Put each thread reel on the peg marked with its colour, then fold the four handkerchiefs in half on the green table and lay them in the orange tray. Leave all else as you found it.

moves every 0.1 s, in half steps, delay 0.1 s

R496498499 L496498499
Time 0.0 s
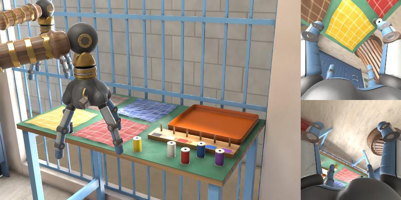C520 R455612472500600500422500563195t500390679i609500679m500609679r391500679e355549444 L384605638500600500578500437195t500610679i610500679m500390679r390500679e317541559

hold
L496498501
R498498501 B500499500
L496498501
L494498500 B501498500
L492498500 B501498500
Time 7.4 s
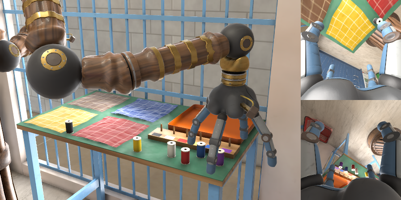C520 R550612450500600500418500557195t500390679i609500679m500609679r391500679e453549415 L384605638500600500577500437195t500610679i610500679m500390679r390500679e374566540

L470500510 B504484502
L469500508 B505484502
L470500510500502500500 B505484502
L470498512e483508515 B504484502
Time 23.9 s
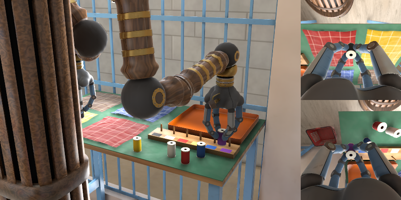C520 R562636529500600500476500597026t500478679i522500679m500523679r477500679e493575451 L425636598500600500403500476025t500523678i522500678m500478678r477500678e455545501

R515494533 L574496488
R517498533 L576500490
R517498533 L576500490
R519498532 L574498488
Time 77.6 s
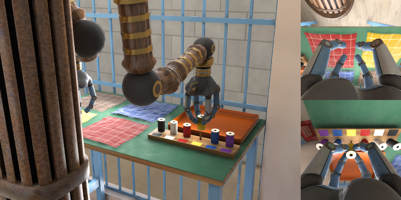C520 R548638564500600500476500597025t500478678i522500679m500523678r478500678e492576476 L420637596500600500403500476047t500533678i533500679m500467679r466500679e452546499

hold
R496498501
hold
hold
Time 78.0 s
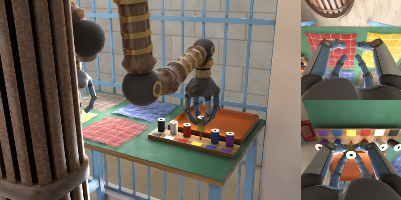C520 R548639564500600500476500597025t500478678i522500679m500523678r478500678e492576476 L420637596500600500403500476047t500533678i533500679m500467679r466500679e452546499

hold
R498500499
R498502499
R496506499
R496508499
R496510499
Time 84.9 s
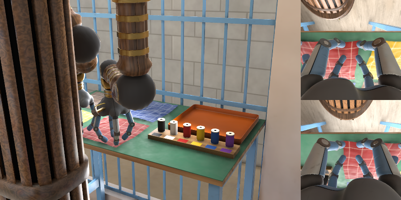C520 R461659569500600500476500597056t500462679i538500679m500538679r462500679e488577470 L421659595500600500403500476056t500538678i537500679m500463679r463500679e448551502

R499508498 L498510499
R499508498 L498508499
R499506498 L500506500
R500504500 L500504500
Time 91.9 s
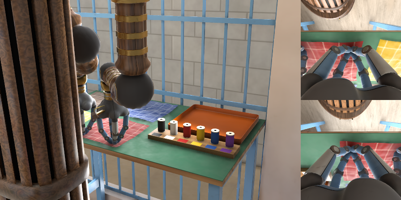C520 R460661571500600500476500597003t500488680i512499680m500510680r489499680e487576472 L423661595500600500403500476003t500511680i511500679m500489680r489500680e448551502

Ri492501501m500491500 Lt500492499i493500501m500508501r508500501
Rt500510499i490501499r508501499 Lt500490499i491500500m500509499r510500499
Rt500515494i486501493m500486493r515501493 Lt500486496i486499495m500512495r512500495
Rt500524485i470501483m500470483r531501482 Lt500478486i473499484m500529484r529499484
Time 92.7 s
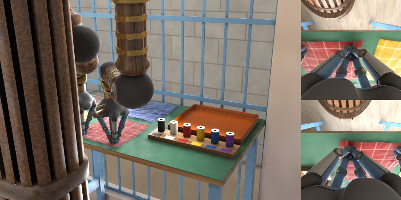C520 R460660572500600500476500597000t500489683i508499683m500508683r491499683e487577472 L423660595500600500403500476000t500510683i509501683m500491683r491501683e448551502

hold
L499510498i455499467
Lt500465477
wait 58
R499504498 L500504500
R500498500 L502498499
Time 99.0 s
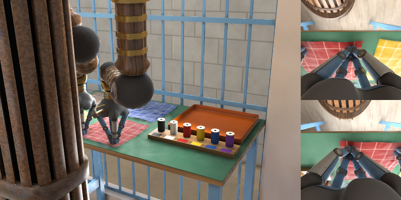C520 R460660572500600500476500597000t500489683i508499683m500508683r492499683e487577472 L423660595500600500403500476000t500510683i509501683m500491683r491501683e448551502

R501488502 L502488501
R501478502 L501478502
R502476501 L501476502
R502476501 L502476501
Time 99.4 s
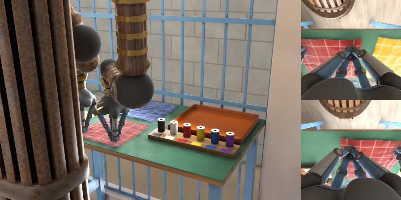C520 R460656572500600500476500597000t500489683i508499683m500508683r492499683e487577472 L423657595500600500403500476000t500510683i509500683m500491683r491500683e449550501

R501480502t500506497i495501498m499495498r505501498 L502480501
R501488502t500504496i498500496m499498496r502500496 L501488502t500496496i497500496m500503496r503500496
R499494502i498500496m499498496r502500496 L499494502
R498498501i497500495m499497495 Lt500495496m500504495
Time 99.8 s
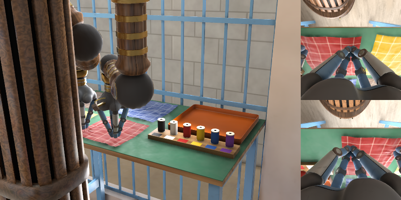C520 R461653573500600500476500597004t500487682i511499682m500511683r489499683e487577472 L424653596500600500403500476003t500512682i511500683m500489683r489500683e450549501

Rt500507496i494500495m499493495r507499495 Lt500495496i496500496
Rt500508496i492499495m499491495r508499495 Lt500492495i490500494m499510494r510501494
Ri492499495m499491495r509499495 Lt500493496i492500495m499509495r508501495
Rt500507496r508499495 Lm500509495
Lm500509495r508500495
R499502498i492500496 Lt500493496i492500495r509500495
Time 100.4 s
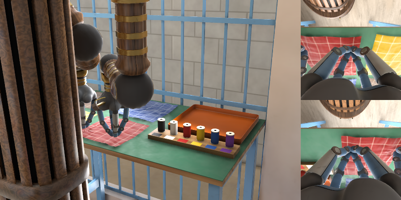C520 R461653573500600500476500597003t500489680i511500680m500511681r489500681e487577472 L424653596500600500403500476003t500511681i511500681m500488681r489500681e450549501

Ri493500496
Lr509501495
Rt500506497
Rm500492495
Rt500500498i499500498m500498497r502500497 Lt500499498i497500498m501503497r503501497
R500498500501500502500t500476503i522500502m500521502r478500502 L500500500499500498500t500522502i521500502m501480501r479500502
R501498504t500454501i544500502m500544501r455500501 L502498501t500545501i543500501m501459501r456500501
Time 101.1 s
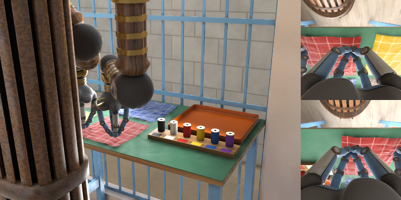C520 R461654573500600500476500597006t500487680i512500680m500513680r488500680e487577472 L424653596500600500403500476005t500512680i512500680m500487681r488500680e450549502

R502498506502500501500t500456499i547500499m500546499r453500499 L503498503499500498500t500544499i547500500m500451500r453500499
R502498506503500503500t500470496m500532497r467500497 L505498505497500497500t500531497i532500497m500469497r469500497
R504498507504500505500i519500497m500519497r482500497 L506498507496500495500t500514497i519500497m500481497r481500497
R505496509504500505500i509500499m500509499r491500499 L506496509498500494500
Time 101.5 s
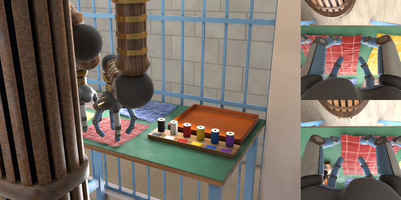C520 R461653575498600502476498597100t500438679i558500679m500558679r441500679e487577472 L425653597502600498403502476098t500561680i557500680m501443680r443500679e450550504

R502496508504500505500t500499500i504500500r496500500 L506496507498500494500r495500500
R502498508504500505500m500501500 L506496507496500495500
R505498509503500503500 L506498507496500495500t500499500i500501500m499500500
R505496509503500503500t500501500 L506498507496500495500
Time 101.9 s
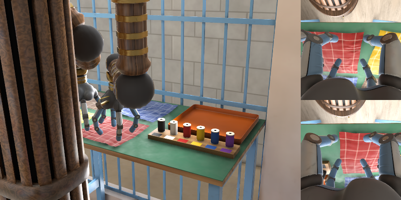C520 R462653577494600504476494597109t500436679i564500679m500564679r436500679e487577472 L427652599506600496403505476108t500564679i564500679m501436679r436500679e450551507

R502496508504500505500i499500500m500499500r501500500 L506496509496500495500i499500500r501500500
R502498508504500505500 L506496509496500495500
R505496509504500505500 L506498507498500494500
R505496509504500505500 L506498507498500494500
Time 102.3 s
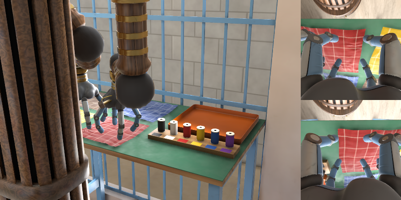C520 R463652579490599506476491597108t500436679i564500679m500563679r436500679e487577472 L429652601510599493403508476107t500563679i563500679m500436679r437500679e450552510

R505496509504500505500 L506496507496500495500
R503498510504500505500 L506496507496500495500
R503498510504500505500 L506498507498500494500
R502496508503500503500 L506498507498500494500
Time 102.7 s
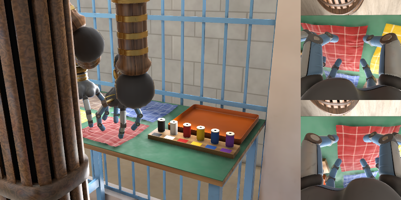C520 R464652582486599509477488597107t500436679i564500679m500563679r436500679e487577472 L431651603514599491404511475107t500563679i563500679m500436679r437500679e450553513

R502496508503500503500 L506496507496500495500
R505496509504500505500 L508496506496500495500
R505498509504500505500 L508496506498500494500
R504498507504500505500 L506496507498500494500
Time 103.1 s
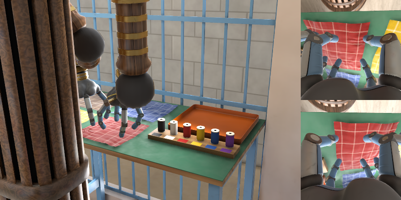C520 R465651584482598511477485596107t500436679i564500679m500563679r436500679e487576473 L433651604518598489404514475107t500563679i563500679m500436679r437500679e450554516

R504496507504500505500 L506496507496500495500
R505496509504500505500 L506498507496500495500
R503496510504500505500 L506498507496500495500
R502496508 L506496507496500495500
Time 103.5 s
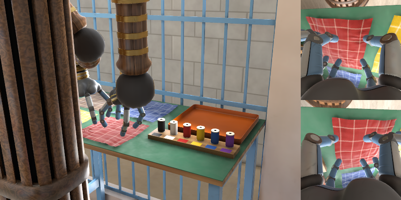C520 R466650587478597513478482596107t500436679i564500679m500563679r436500679e488576473 L434650606521597487405518475107t500563679i563500679m500436679r437500679e449555520

R502496508503500503500 L506496509498500494500
R503498510504500505500 L506498509498500494500
R505498509504500505500 L506496507496500495500
R505496509504500505500 L506496507496500495500
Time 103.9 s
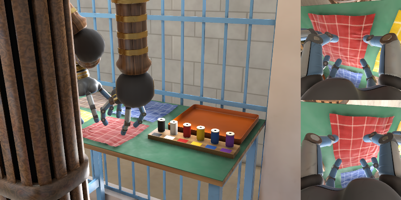C520 R466650589475596515479479595107t500436679i564500679m500563679r436500679e488576474 L436650608525595484406521475107t500563679i563500679m500436679r437500679e449555524

R505496509504500505500 L506496507498500494500
R503496510504500505500 L508498506498500494500
R502496508504500505500 L506498507496500495500
R502498508503500503500 L506498507496500495500
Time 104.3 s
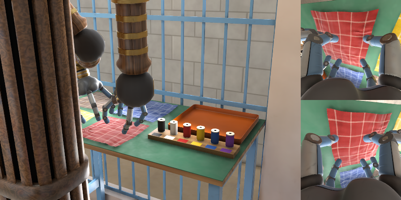C520 R467649592470594518480476595107t500436679i564500679m500563679r436500679e488576475 L438649610529594482407524474107t500563679i563500679m500436679r437500679e448556527

R502504506503500503500 L505502505
R501508504 L503508503499498498500
R503512503501500502500 L502512501499500496500
R502514501 L502514499
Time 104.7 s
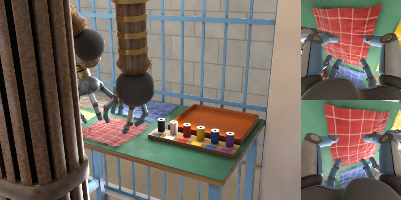C520 R468651593468593519480474594107t500436679i564500679m500563679r436500679e487576476 L440651611532593480407526473107t500563679i563500679m500436679r437500679e447557529

R499518498 L500518500
R499518498 L499518498
R499516498 L498516499
R499512498 L498512499
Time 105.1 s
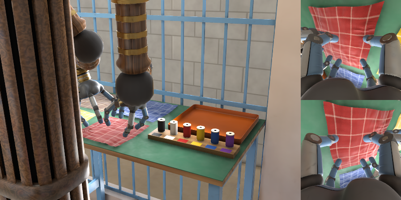C520 R468655593468593519480474595107t500436679i564500679m500563679r436500679e487576476 L440655611532593480407527474107t500563679i563500679m500436679r437500679e446558530

R498508499 L499508498
R498506499 L499506498
R499504498
L498500499
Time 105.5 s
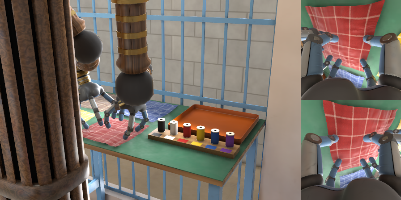C520 R468657593468593519480474595107t500436679i564500679m500563679r436500679e487576477 L440657611532593480407527474107t500563679i563500679m500436679r437500679e446558531

R499500498
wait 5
L501498498
hold
Rt500501500
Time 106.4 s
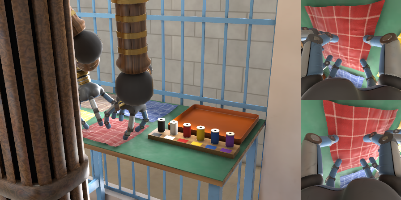C520 R468657593468593519480474595107t500437679i564500679m500563679r437500679e487576477 L440657611532593480407527474107t500563679i563500679m500436679r437500679e446558530

hold
Rt500503500i497500500m500498500r503500500 L498500499t500498500i498500500m500503500r503500500
R499502498t500507499i490500499m500491499r510500499 L498502499t500496500i494500500m500507499r507500499
R501502498t500514497i479500496m500479496r521500496 L496502501t500498500i498500500m500502500r502500500
R503502497t500523494i468500491m500467491r532500491 L496502501t500497499i496500499m500505499r505500499
Rt500519495i474500492 L496502501t500490498i486500497m500514497r514500497
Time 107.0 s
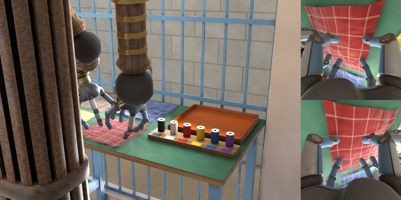C520 R469658593468593519480474595071t500452676i543500675m500543675r457500675e487576477 L439657611532593480407526473099t500559678i559500679m500441679r441500679e445558531

R501500498t500492503i513500504m500513504r487500504 Lt500482496i475500493m500526493r525500493
R503500495t500487505i519500507m500520507r481500507 L496500501t500481495i473500492m500527492r527500492
Ri518500506r482500506 Lt500484496i479500494m500521494r521500494
R501500496t500500501i504500501m500503501r497500501 L496500499t500508504i513500506m500486506r486500506
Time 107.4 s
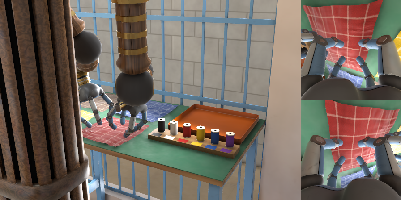C520 R469658592468593519480474595082t500448678i550500678m500550678r450500678e487576476 L439658612532593480407526474054t500540674i534500672m500467672r467500672e445559531

R503500497
R503502497t500502500i497500500r502500500 L496500501t500509504i515500506m500484506r484500506
R501502498t500504499i493500499m500494499r506500499 L496500501
R503502497t500512497i482500495m500483495r518500495 L496502501i498500500m500502500r502500500
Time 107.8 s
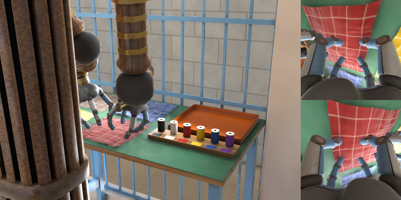C520 R470658592468593519480474595081t500450678i550500679m500550678r450500678e487576476 L438658612532593480407526474078t500549678i548500678m500452679r452500679e444559532

R503502497t500521493i470500488m500470489r530500489 Lt500499499i497500499m500503499r503500499
R501500496t500521492i470500487m500470488r529500488 L496502501t500492498i488500496m500513496r512500496
R501500496t500513496i483500494m500483494r517500494 Lt500485495i478500492m500522492r522500492
R501500498t500489506i516500509m500515509r485500509 L496500501t500484494i477500491m500523491r523500491
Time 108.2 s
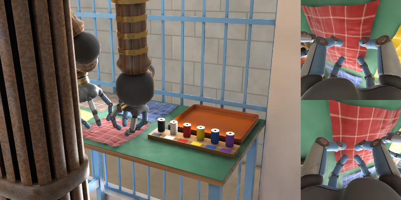C520 R470659592468593519480474595028t500473671i519500667m500520668r480500668e488576475 L437658613532593480407526474064t500543677i540500676m500460676r459500676e444559532

R501500498t500485508i523500512m500522512r478500512 L496500501t500483494i477500490m500523490r524500490
R503500497t500490506i517500509m500516509r484500509 L496500499t500509505i512500507m500488507r488500507
Rt500499501i501500502m500501501r499500501 L494500500t500509507i517500510m500483510r483500510
R503500495t500505498i490500497m500490496r510500496 Lt500507505i510500507m500490507r490500507
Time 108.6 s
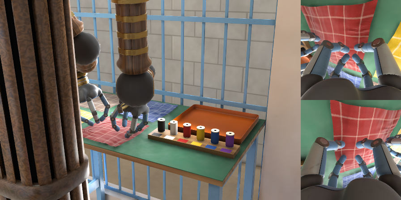C520 R471659591468593519480474595056t500462678i537500679m500537679r463500679e488576475 L436659613532593480407527474050t500538677i532500676m500468676r468500676e443560533

Rt500500501i501500500m500501500r499500500 L498500501t500502502i506500503m500494503r494500503
Lt500500501
Ri506500502 Lt500501501
hold
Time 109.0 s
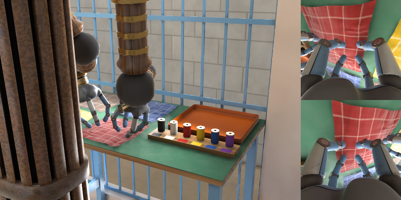C520 R472659591468593519480474595055t500463679i538500679m500538678r462500679e488576475 L436659613532593480407526474056t500537679i538500679m500462679r462500679e443560533

Rt500495501i503500501m500504501r496500501 Lt500504501i503500500m500497500r497500500
R498498501i503500500r497500500 L499498498
R496496501t500494501 L501494498t500505501
R496496499t500492501i504500500m500503500r496500500 Lt500507501i504500500m500496500r496500500
R496498499t500494500i502500500r498500500 L503496495t500503500i502500500m500498500r498500500
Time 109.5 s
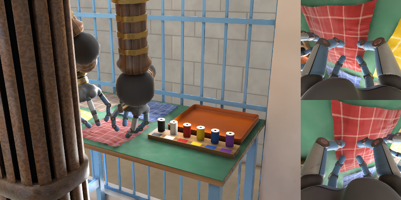C520 R471658591468593519480474595062t500459679i540500679m500541679r460500679e488576475 L437658613532593480407526474062t500542679i541500679m500460679r460500679e443559533

R496498499t500492500i505500500m500505500r495500500 Lt500504499i505500500m500495500r495500500
R496498501t500494500i503500500m500503500r497500500 L503498495t500501499i502500500m500498500r497500500
R496498501t500492500i505500500m500505500r495500500 L503498497t500504500i505500500m500495500r495500500
R496498501i504500500r496500500 L503498497t500502500i503500500m500497500r497500500
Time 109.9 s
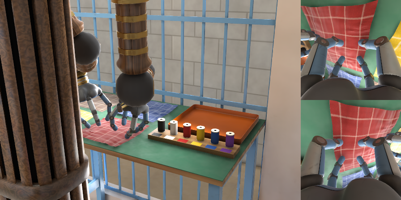C520 R471658592468593519480474595074t500452679i545500679m500545679r455500679e488576476 L437658613532593480407527474070t500545679i545500679m500456679r455500679e444559532

R496498499t500492500i505500500m500505500r495500500 L503496497t500505500i506500500m500494500r495500500
R496498499t500493500i505500500m500505500r495500500 L503496495t500502500i503500500m500497500r497500500
R496498499t500493500i505500500m500505500r495500500 Lt500505500i505500500m500494500r494500500
R496498501t500493501i505500500m500505500r495500500 L503498497t500502500i502500500m500498500r497500500
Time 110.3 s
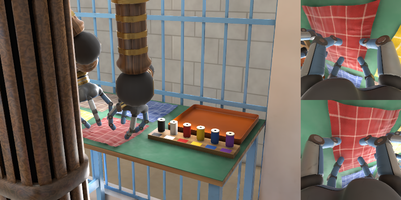C520 R470658592468593519480474595087t500444678i551500679m500551679r449500679e488576476 L438657612532593480407527474080t500550679i550500679m500450679r451500679e444559531

R496498501i504500500m500504500r496500500 L503496497t500505500i506500500m500495500r494500500
R496498499t500493501i505500500m500505500r495500500 L503496497t500502500i503500500m500498500r498500500
R496498499i504500500m500504500r496500500 L501498496t500506500i506500500m500494500r495500500
R496498499t500494500i505500500m500505500r496500500 L501498496t500502500i502500500m500497500r498500500
